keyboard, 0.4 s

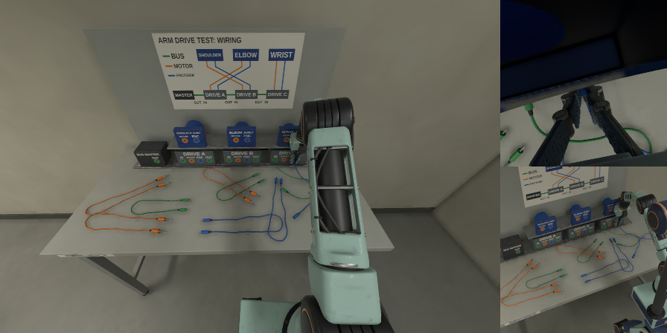R 233 602 711, 0 96 28, 100 0 1, 11. Base. Camera 664, 0 67 74, 100 0 0

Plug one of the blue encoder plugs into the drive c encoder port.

> s1 x11
